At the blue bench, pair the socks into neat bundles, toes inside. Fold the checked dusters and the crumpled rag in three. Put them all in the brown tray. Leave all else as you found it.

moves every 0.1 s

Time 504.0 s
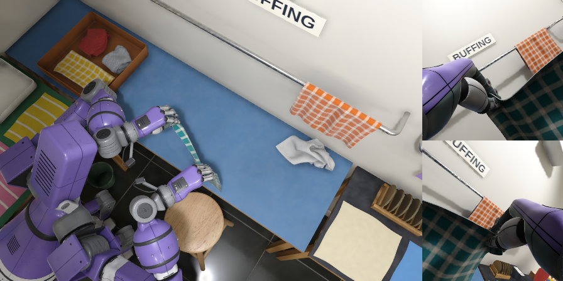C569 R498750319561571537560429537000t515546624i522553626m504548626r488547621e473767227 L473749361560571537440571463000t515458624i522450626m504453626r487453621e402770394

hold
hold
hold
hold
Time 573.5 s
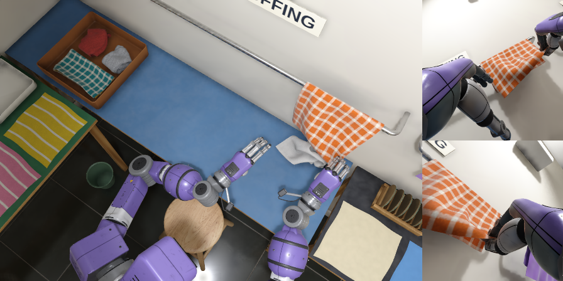C569 R601755329565527571518404520000t515539625i521550626m505549626r487547621e540777220 L542771339569544558466590472093t515507624i521400626m504400626r487400622e441807336

R497500505500499500500 B500500496
R498500503 B500500497
R498500502
R499500501
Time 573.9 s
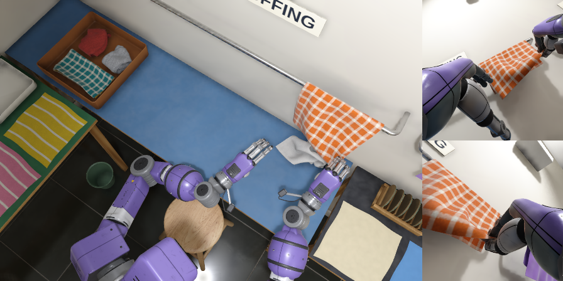C569 R601755329565527571518404520000t515539625i521550626m505549626r487547621e540777221 L544771338569544557466590472093t515507624i521400626m504400626r487400622e442807335

hold
hold
hold
hold
hold
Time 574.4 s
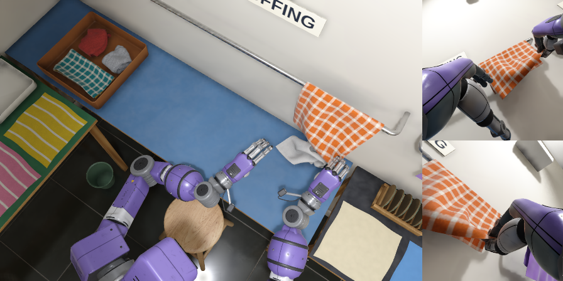C569 R601755329565527571518404520000t515539625i521550626m505549626r487547621e540777221 L543771338569544557466590472093t515507624i521400626m504400626r487400622e442807335

hold
hold
hold
hold
hold
